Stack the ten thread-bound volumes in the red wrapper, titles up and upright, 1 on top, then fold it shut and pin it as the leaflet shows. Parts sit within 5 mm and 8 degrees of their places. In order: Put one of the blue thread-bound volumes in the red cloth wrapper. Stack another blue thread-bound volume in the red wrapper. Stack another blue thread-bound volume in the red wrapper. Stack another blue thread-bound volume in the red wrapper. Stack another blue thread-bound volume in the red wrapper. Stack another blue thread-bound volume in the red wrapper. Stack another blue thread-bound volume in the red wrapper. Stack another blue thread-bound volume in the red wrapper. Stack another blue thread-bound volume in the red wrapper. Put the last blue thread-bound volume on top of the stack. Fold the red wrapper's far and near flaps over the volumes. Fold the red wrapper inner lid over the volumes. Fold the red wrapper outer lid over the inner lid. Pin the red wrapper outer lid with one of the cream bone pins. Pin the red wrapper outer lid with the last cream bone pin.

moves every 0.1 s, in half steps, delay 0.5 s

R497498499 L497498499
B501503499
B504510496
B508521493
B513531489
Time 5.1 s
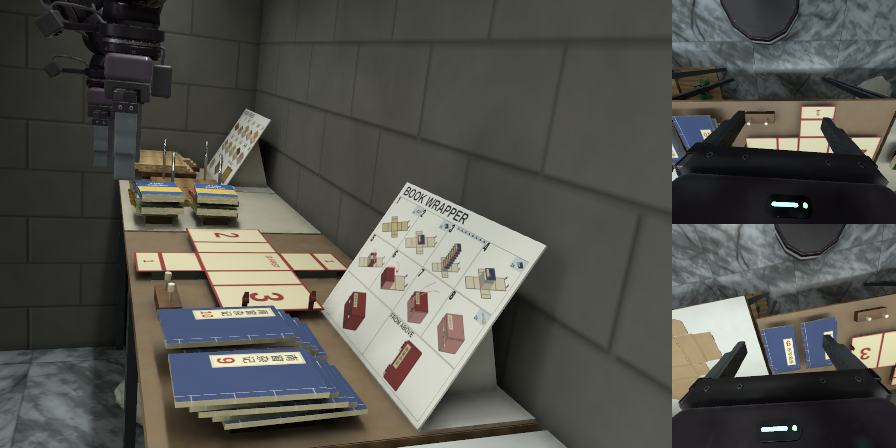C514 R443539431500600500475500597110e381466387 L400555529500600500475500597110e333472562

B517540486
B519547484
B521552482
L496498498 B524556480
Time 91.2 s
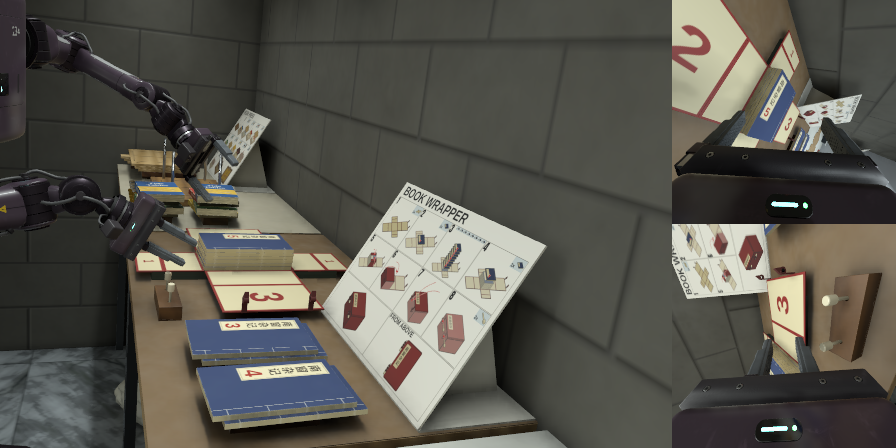C514 R443594524582548531455588483032e336575446 L441575611571557459550418472110e325511666

R522498395502500499500
R520498396
R520500396501500497500
R522498395e494454475
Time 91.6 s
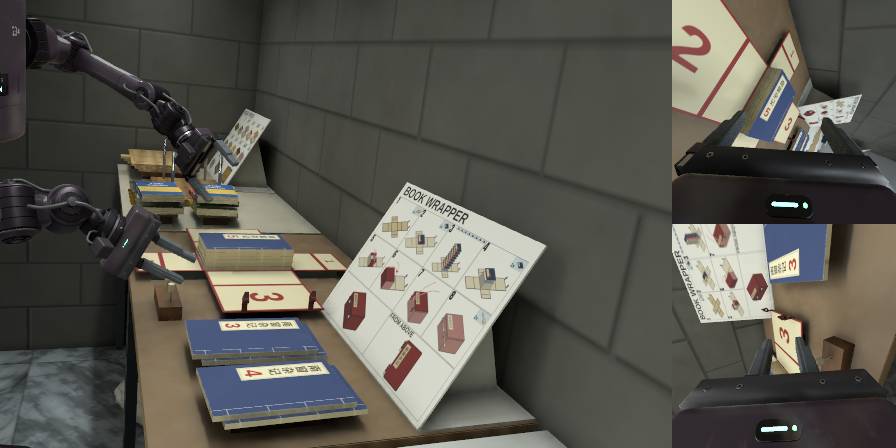C514 R447594501583546531457589484032e333562427 L441575611571557459550418472110e325511666

R522498395501500497500
R520500396
R520500396501500497500
R521502397
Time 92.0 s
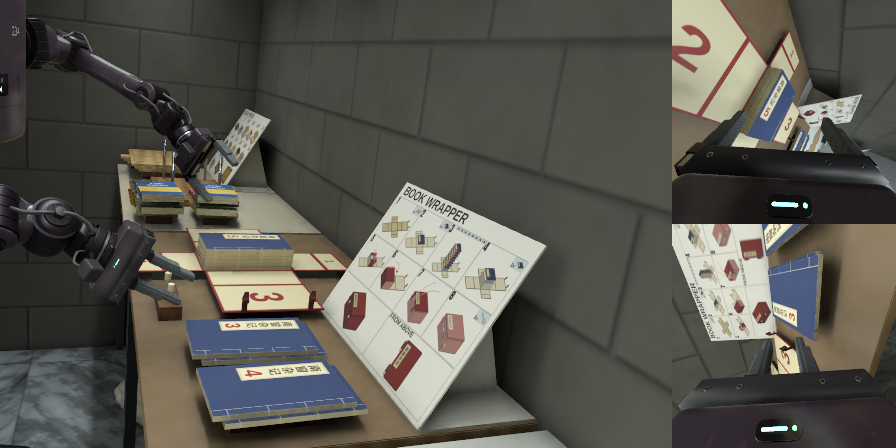C514 R452594477583545532458589484032e332546415 L441575611571557459550418472110e325511666

R520508400
R519512406
R516510427
R507510451
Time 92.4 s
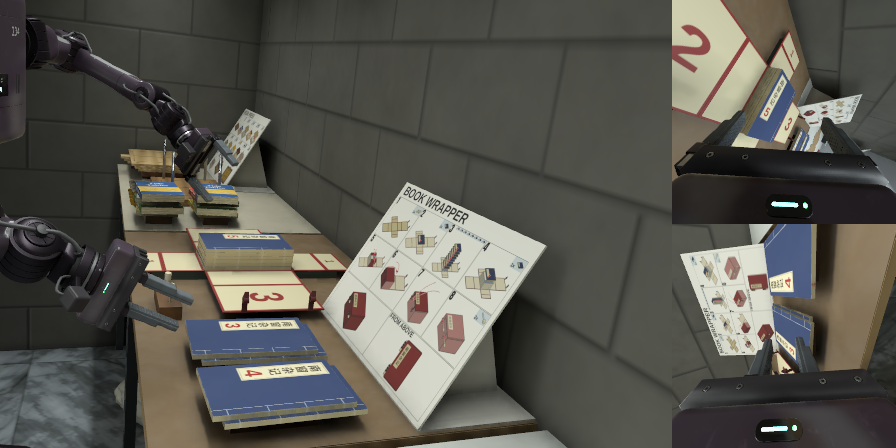C514 R457594454584543533460590485032e331537410 L441575610571557459550418472110e325511666

R503504475
R500500493
hold
hold
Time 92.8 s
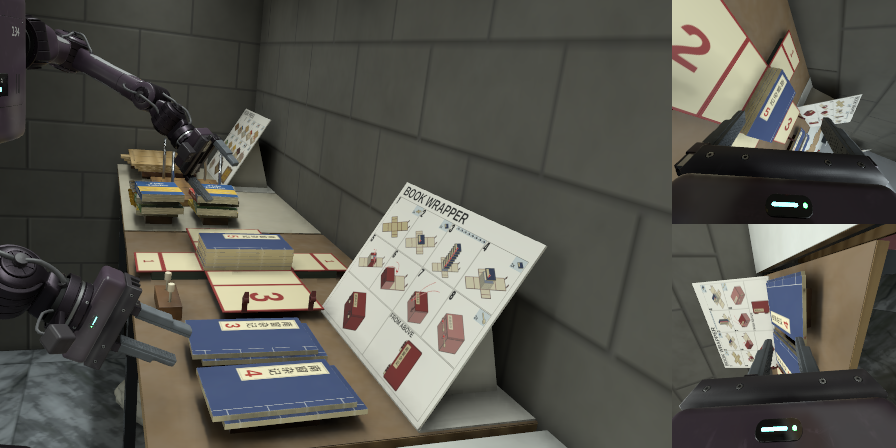C514 R462596432584542533460591485032e333534409 L441575610571557459550418472110e325511666

R497498499
hold
R498504501
R508528505
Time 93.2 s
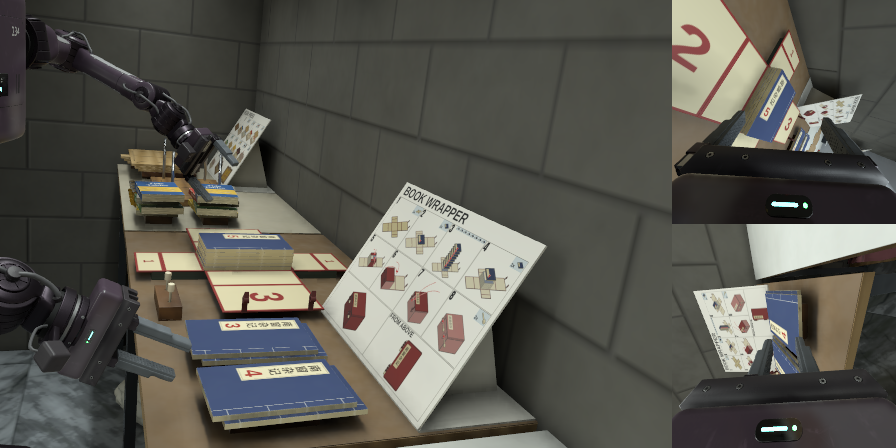C514 R463597428584542533460591485032e335534408 L441575610571557459550418472110e325511666

R517552508
R525548510
R527534514
R531516516
R533504515
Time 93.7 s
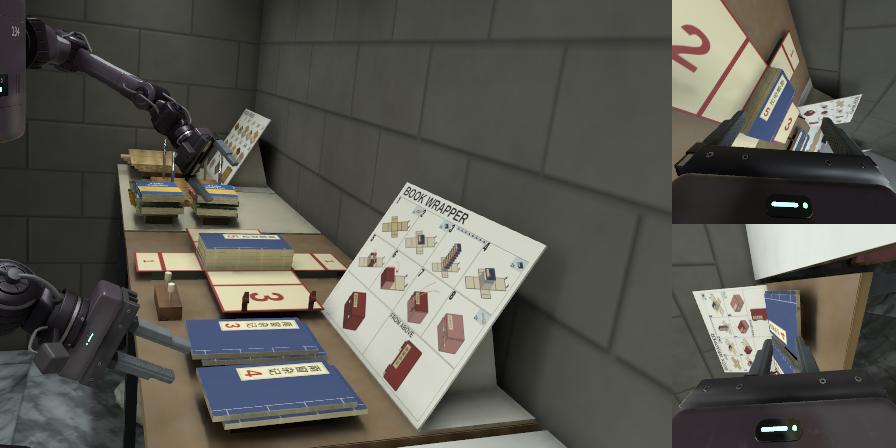C514 R463599428584543533460590485032e335534409 L441575610571557459550418472110e325511666

R526498512
R514498508
R504494502
R498488501501500497500
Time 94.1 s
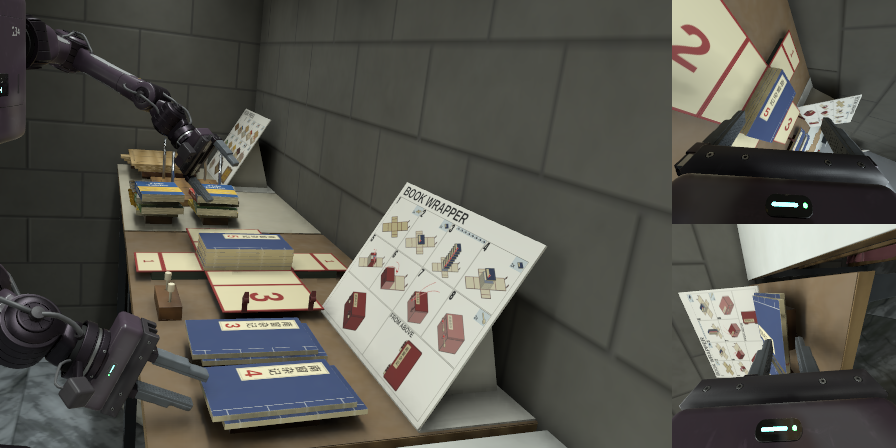C514 R469608430584542533460591485032e341543412 L441575610571557459550418471110e325511666

R497478499502500492500
R497464499505500485490
R497456499509500480500
R498454501510500478500
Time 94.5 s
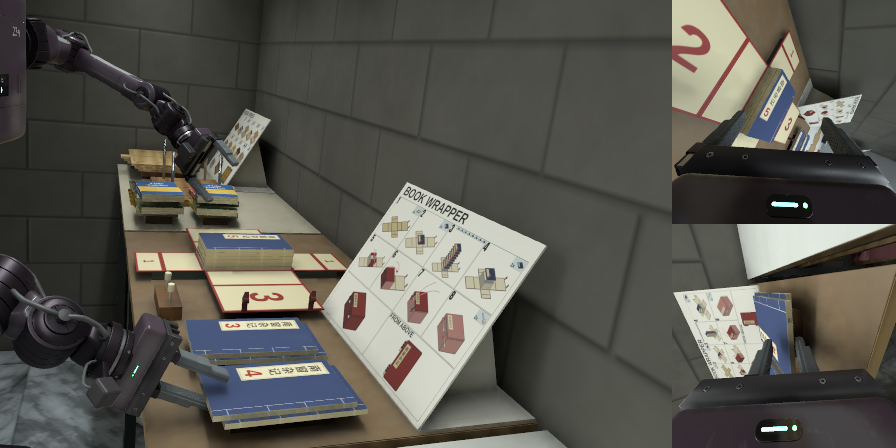C514 R475608432584542533460591485032e346547415 L441575610571557459550418472110e325511666

R498470501505500485500
R498488501
hold
R498498501502500499478
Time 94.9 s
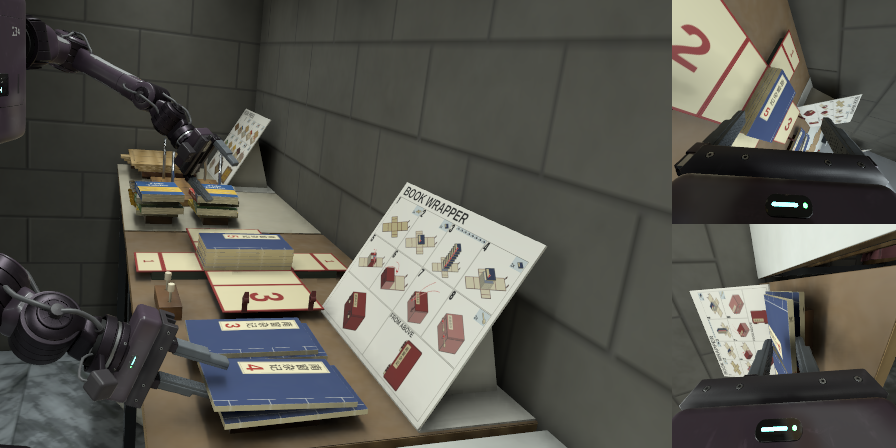C514 R474603432587535534468594487032e344546414 L441575610571557459550418472110e325511666

hold
hold
hold
R497494499
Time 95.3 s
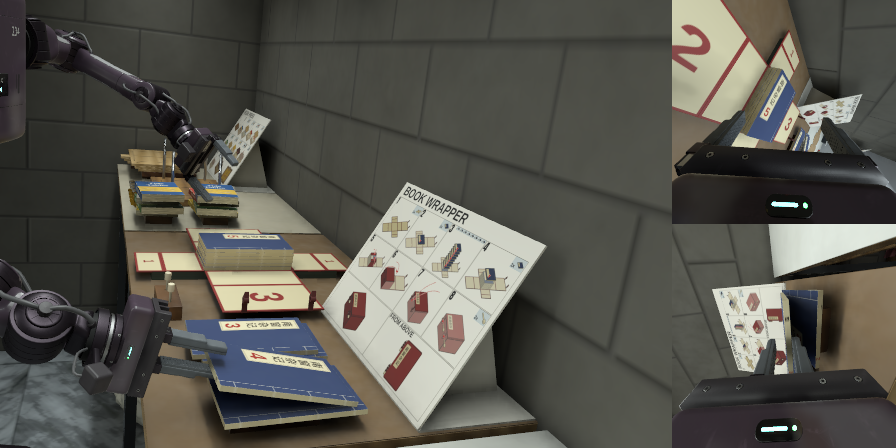C514 R474598432590526535476597490022e342547415 L441575610571557459550418472110e325511666

R497474502
R495454508
R495450510
R494456509
R496472505
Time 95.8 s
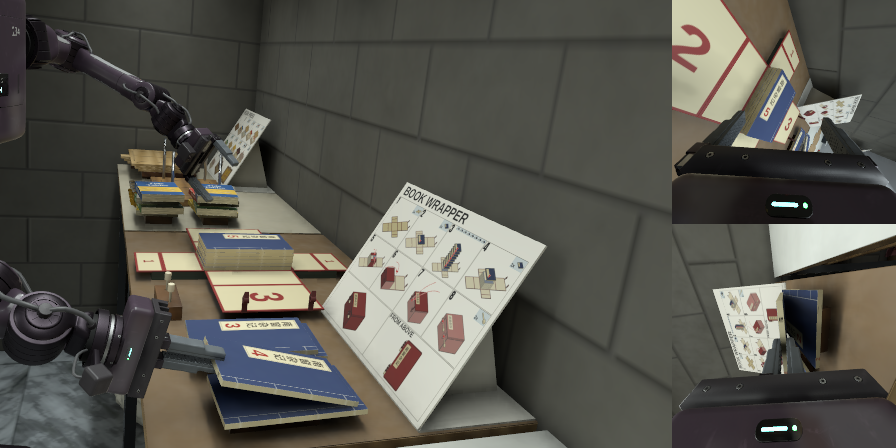C514 R474598432590526535476597491007e342548415 L441575610571557459550418472110e325511666

hold
hold
hold
hold
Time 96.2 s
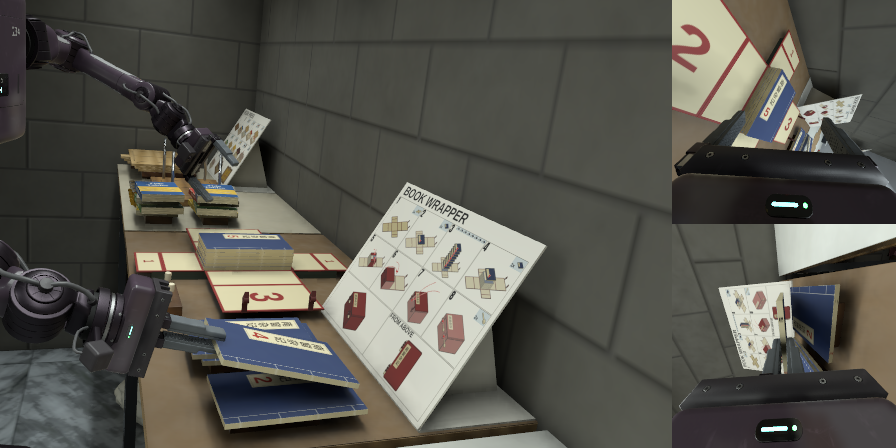C514 R474590433590526535476597491007e340543412 L441575610571557459550418472110e325511666

hold
hold
R497496502
hold
R497496502
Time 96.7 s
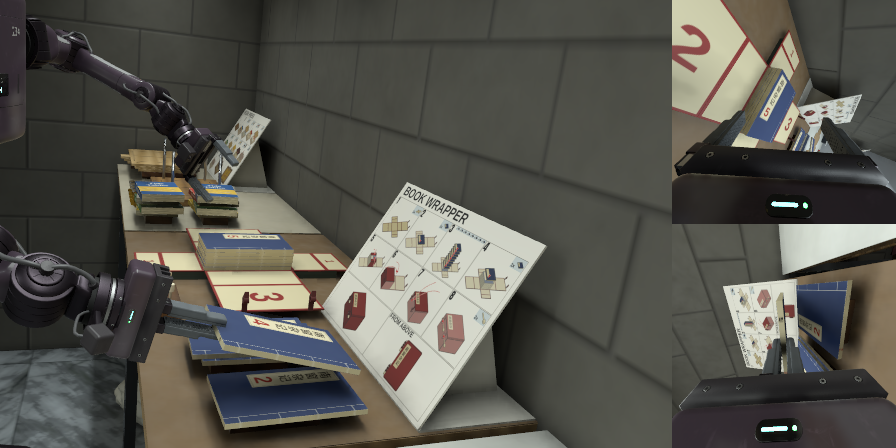C514 R474587434590526535476597491007e339542412 L441575610571557459550418472110e325511666

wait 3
R491490524
R486484553
R477486580
R471490598
R471494605
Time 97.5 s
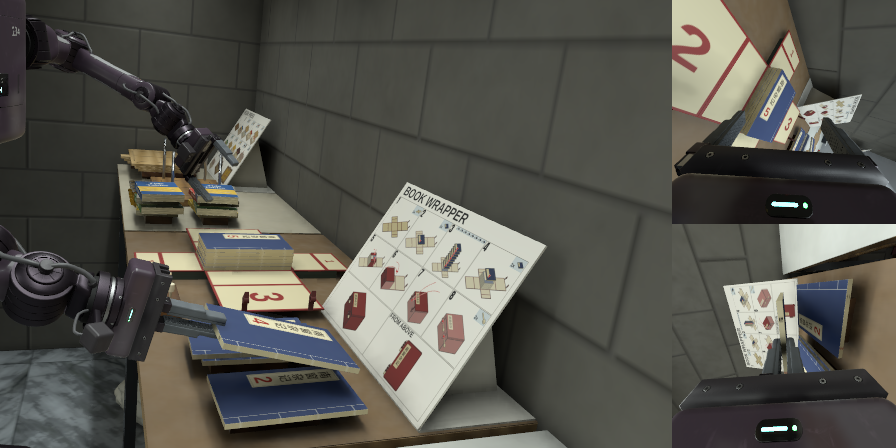C514 R474587434590526535476597491007e339542412 L441575610571557459550418472110e325511666

R472494607
R472494607501500497500
R471494608
R470494606
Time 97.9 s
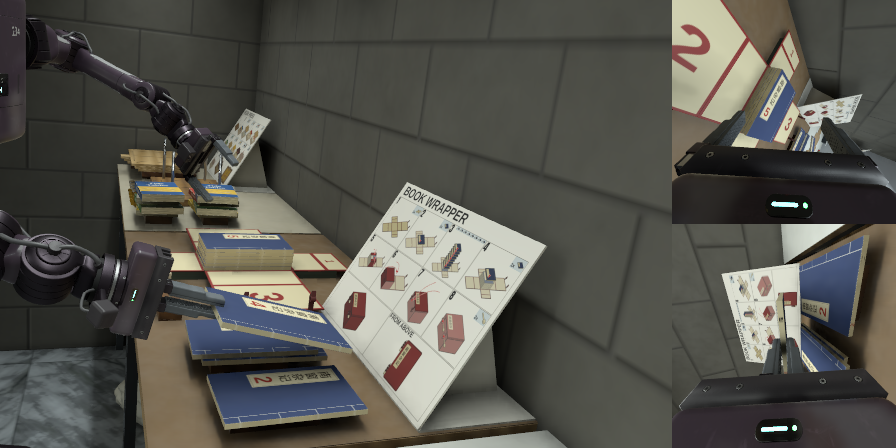C514 R470585448590526535476597491007e337542412 L441575610571557459550418472110e325511666

R471492605
R471494605
R471494605
R471494605502500499500
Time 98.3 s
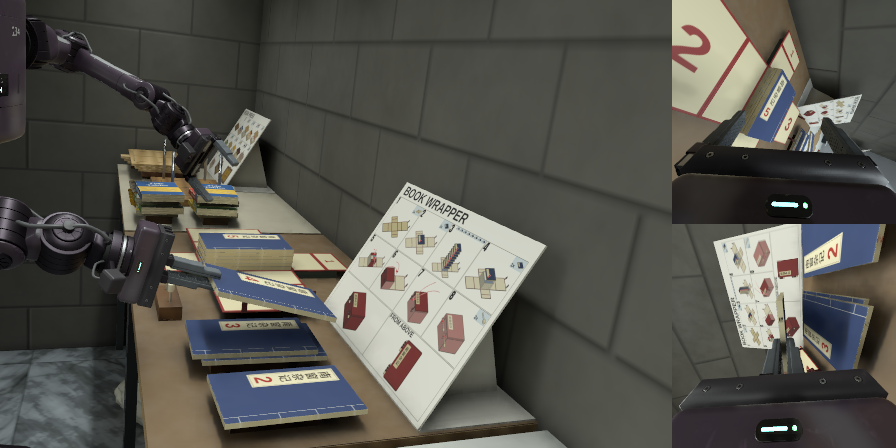C514 R465584472590526534476597491007e335549416 L441575610571557459550418472110e325511666

R472494607
R472496607
R471496605500500500500
R470496603
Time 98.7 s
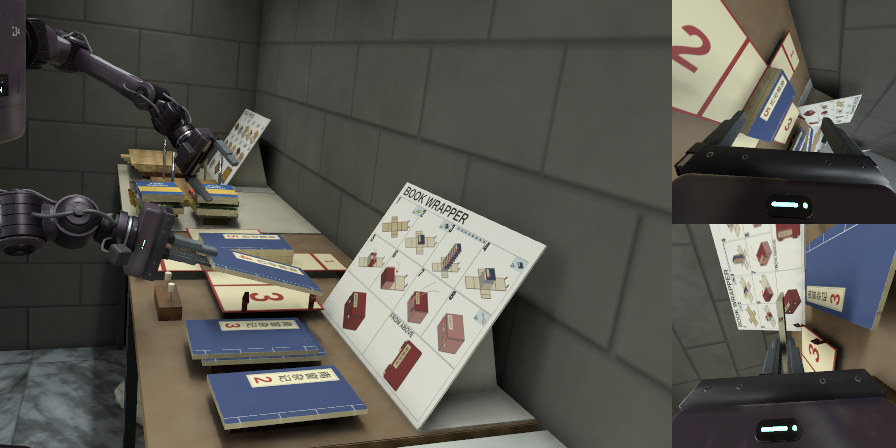C514 R459583496590526534476597491007e335559424 L441575611571557459550418472110e325511666

R471494605
R471494605
R473494604501502497500
R472494602
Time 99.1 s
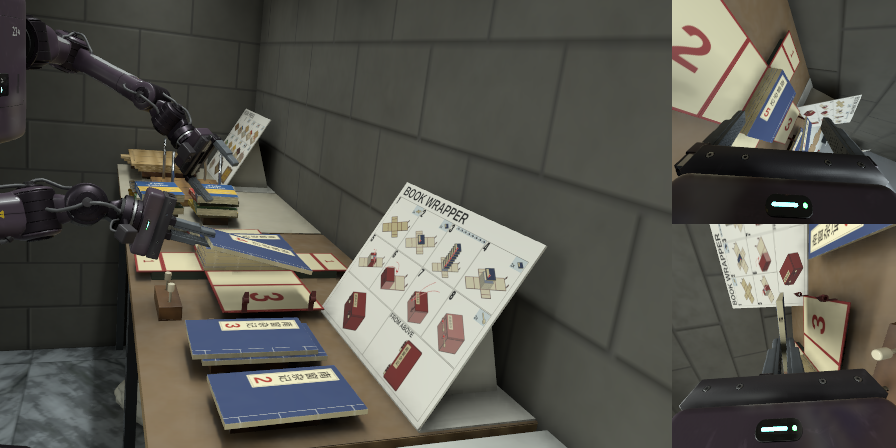C514 R453583520590526534476597491007e336572440 L441575611571557459550418472110e325511666

R470496603
R473502600
R476508593
R479514572
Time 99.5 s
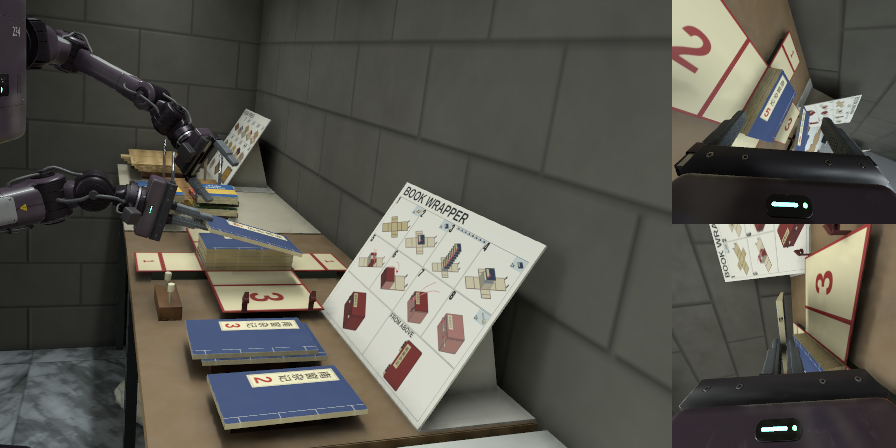C514 R448582544591526534476597491007e338580460 L441575611571557459550418472110e325511666

R484514546
R492510521
R496502505
hold
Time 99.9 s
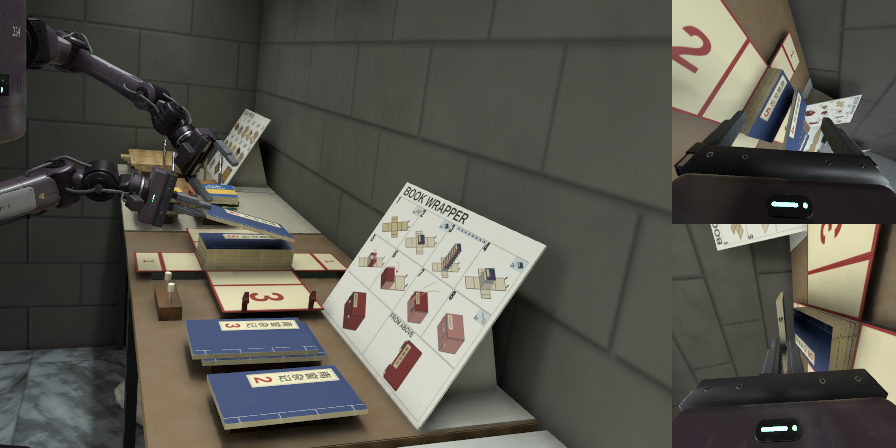C514 R442582567591525533477597491007e339583480 L441575611571557459550418472110e325511666

R498498497500500500500
R499498498
hold
hold
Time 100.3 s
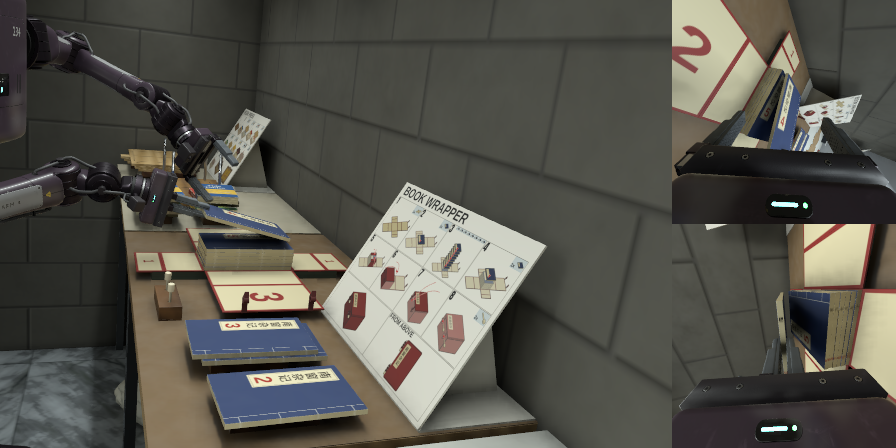C514 R440585577591525533476597491007e339582490 L441575611571557459550418472110e325511666

hold
hold
hold
R498498497
hold
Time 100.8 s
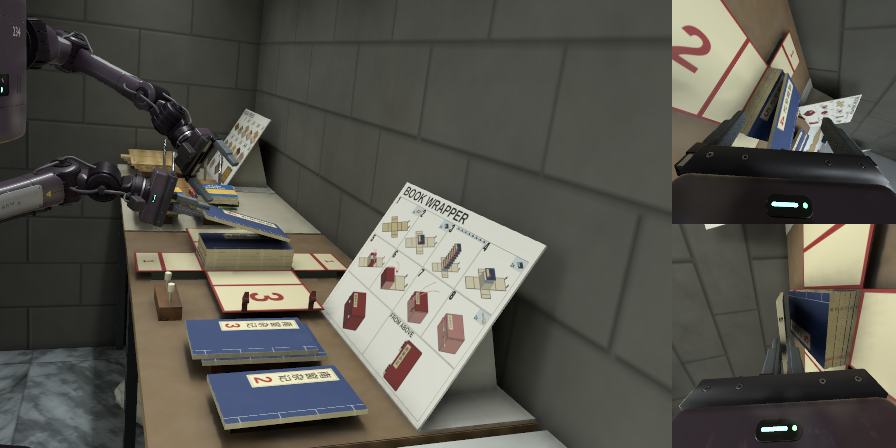C514 R440585577591526533476597491007e340582490 L441575611571557459550418472110e325511666

R498498497
hold
R498498497
R498500497
R501512497
R502522499500500500525
R500516500
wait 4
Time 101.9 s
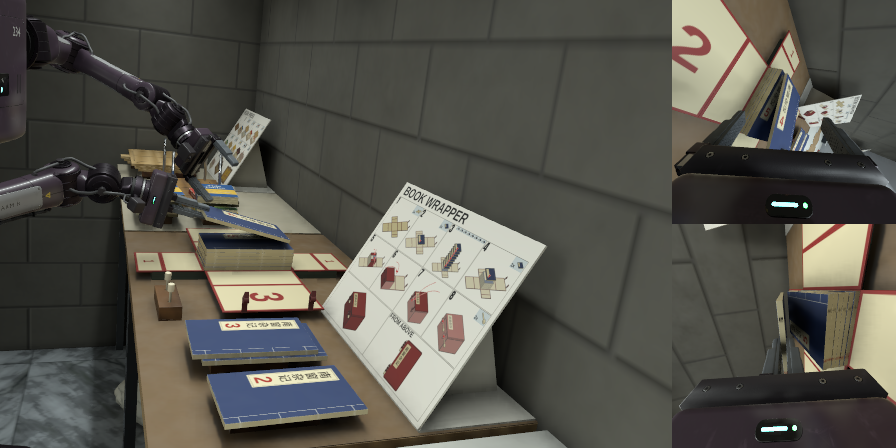C514 R440586576591526533476597491007e339582489 L441575611571557459550418472110e325511666

hold
Re516500495
Re530500488
Re535500488
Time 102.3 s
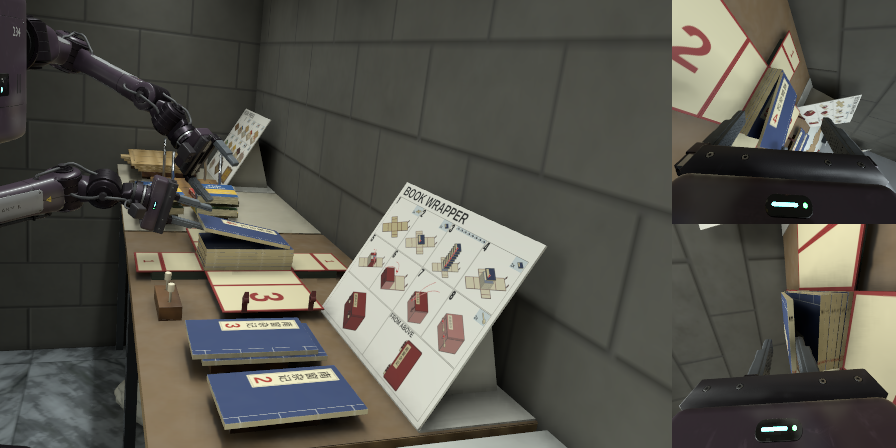C514 R440589577591526533476597491032e340582489 L441575611571557459550418472110e325511666

R499510498497500511500
R501526497491500524500
R496528498489500531500
R491524496489500531500
R484518493492500521500
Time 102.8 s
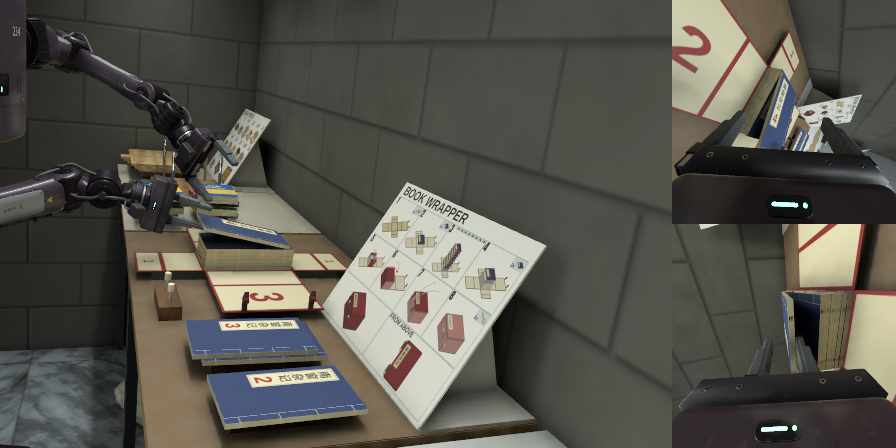C514 R440589577591526533476597491032e343582487 L441575611571557459550418472110e325511666

R480514491
R480508491
R485502491
R501498497
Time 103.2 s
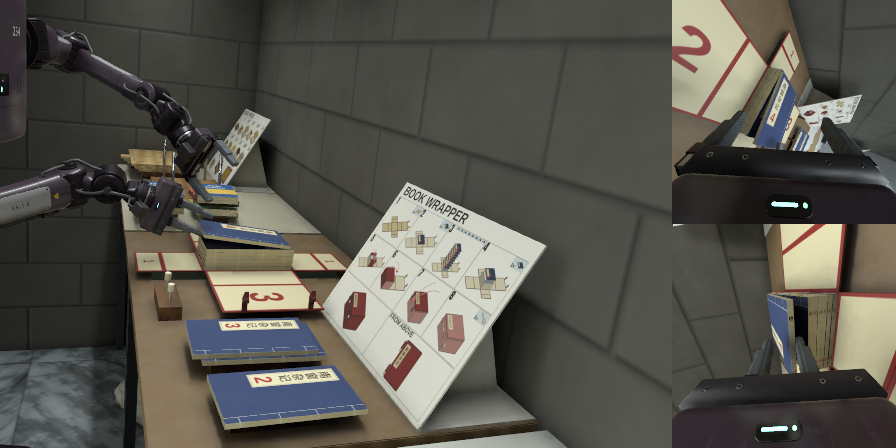C514 R440593576586541531462591486032e345582490 L441575611571557459550418472110e325511666

R517498504
R519498507
R512498504
R504498500
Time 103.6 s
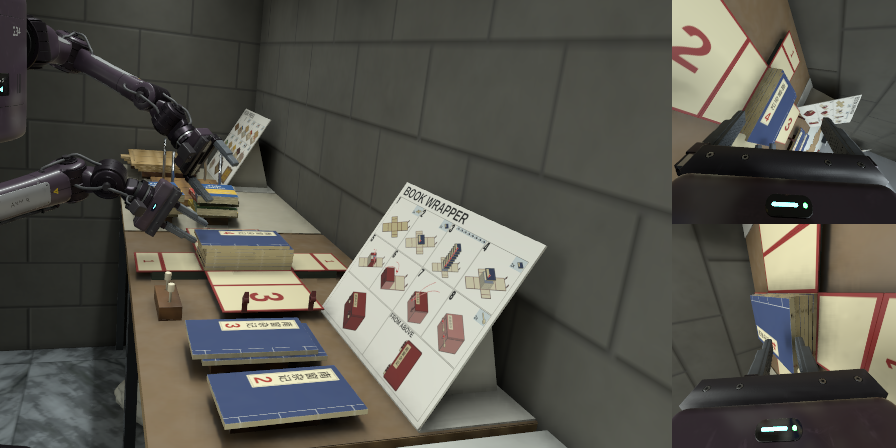C514 R437597575581550530453587483032e343582491 L441575611571557459550418472110e325511666

R501498497
hold
hold
R487494480
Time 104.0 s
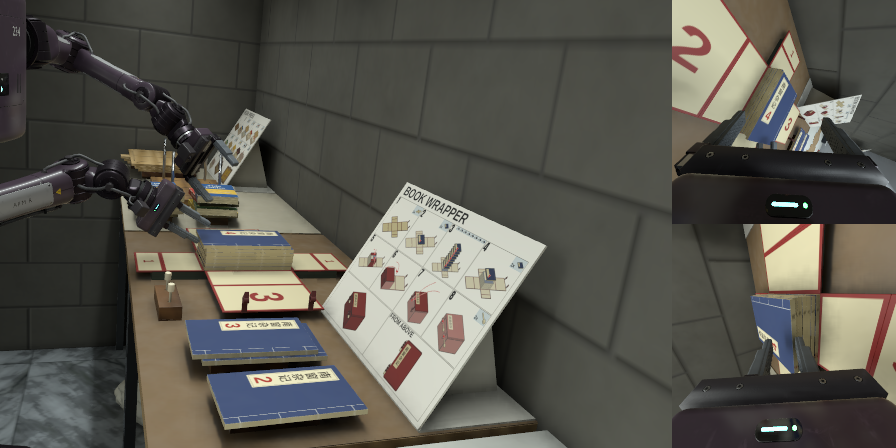C514 R439597576581550530453587483032e345582492 L441575611571557459550418472110e325511666

R475488457
R473486434
R480486416
R495492404501502497500
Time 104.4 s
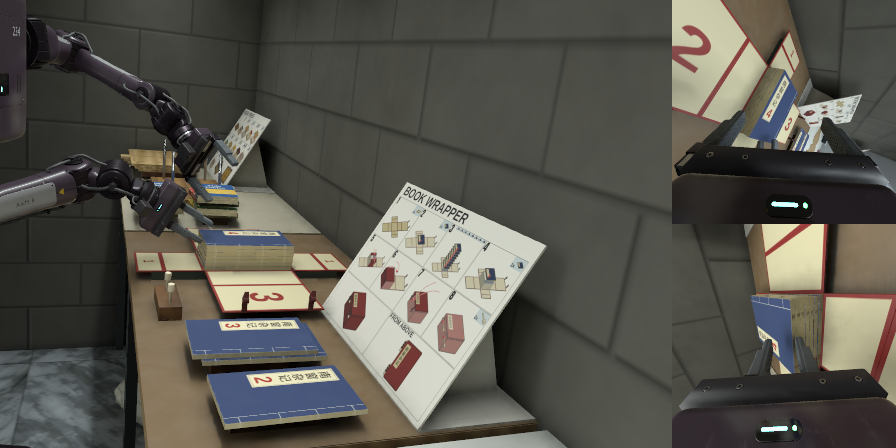C514 R440597576581550530453587483032e345582492 L441575611571557459550418472110e325511666

R507498401
R514498397502502496500
R514498397
R514498397501500497500
